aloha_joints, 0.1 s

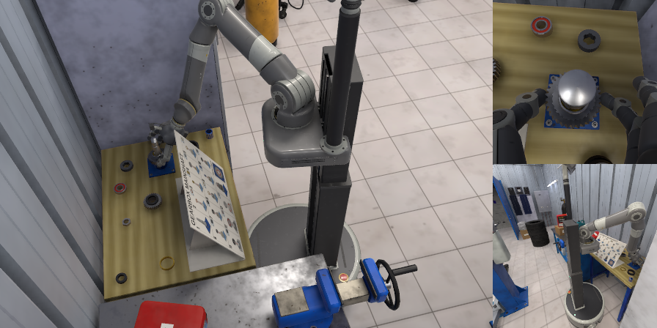R joints 50 59 28 120 0 -22 52, 606 -136 77, 56 10 -82, 18 -98 0, 80, tips 0 -55 176, 30 94 176, 0 49 178, -30 95 176. Torso joints 922. Base. Camera 199 1192 1513, 2 -65 -76, -100 3 -6
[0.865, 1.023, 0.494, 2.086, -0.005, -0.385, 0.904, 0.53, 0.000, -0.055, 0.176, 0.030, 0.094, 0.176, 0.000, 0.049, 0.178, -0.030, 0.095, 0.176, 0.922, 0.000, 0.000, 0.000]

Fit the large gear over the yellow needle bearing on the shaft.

[0.873, 0.980, 0.507, 2.106, -0.002, -0.360, 0.906, 0.55, 0.000, -0.056, 0.176, 0.030, 0.094, 0.176, 0.000, 0.050, 0.178, -0.030, 0.096, 0.176, 0.922, 0.000, 0.000, 0.000]
